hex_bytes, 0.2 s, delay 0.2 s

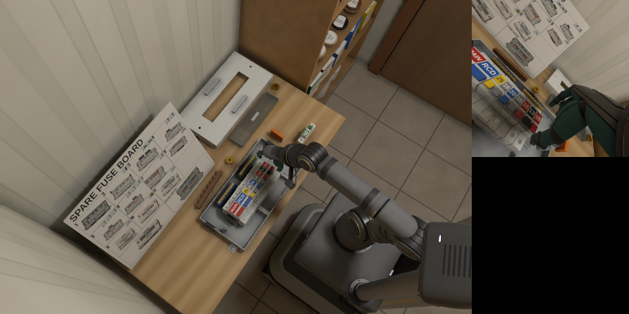R 133 1181 449, 0 100 2, -81 -1 59, 39, tips 13 4 105, 12 74 106, 5 37 62. Base. Camera 1290, 2 93 37, 100 -3 0

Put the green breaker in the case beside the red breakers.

80F7FE7FF7FD7F980384080080080080080080080080080081A758800
